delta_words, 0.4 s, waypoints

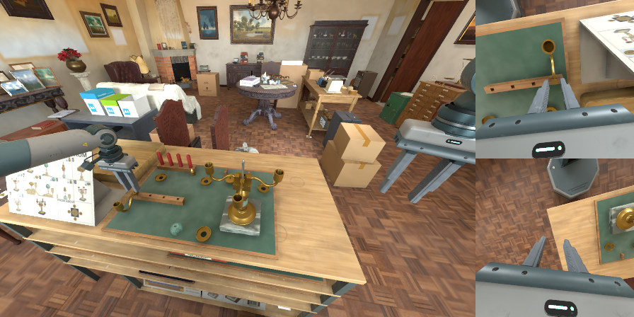R 392 296 259, 0 100 0, -85 0 52, 46. L -460 521 475, 0 100 1, -99 0 15, 30. Base. Camera 1444, 0 60 80, 100 0 0

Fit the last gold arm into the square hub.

R right 0 L left 1 down 28 near 1 tipaway 1 B500500500
